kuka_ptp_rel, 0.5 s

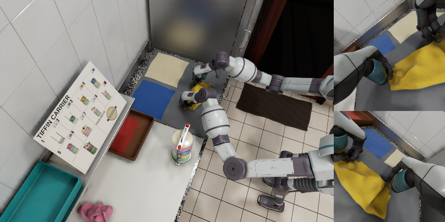R joints 65 22 -19 91 26 -84 11, 864 -214 49, 0 1 -100, 99 15 0, 0, tips 23 58 152, 30 74 154, 6 55 152. L joints 85 19 -62 84 29 -77 51, 868 -27 20, 0 -1 -100, -100 5 0, 0, tips 23 -51 151, 29 -67 153, 6 -68 153. Torso joints 446. Base. Camera 624 895 1519, 20 -47 -86, -92 -40 0

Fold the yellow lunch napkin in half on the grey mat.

R: PTP_REL {A1 -0.06, A2 0.04, A3 0.03, A4 0.16, A5 0.01, A6 -0.05, A7 0.03}
L: PTP_REL {A1 0.99, A2 0.09, A3 0.77, A4 1.01, A5 0.79, A6 -1.76, A7 -0.34}
L: SET_middle({middle_x 0.0, middle_y 1.3, middle_z -0.2})
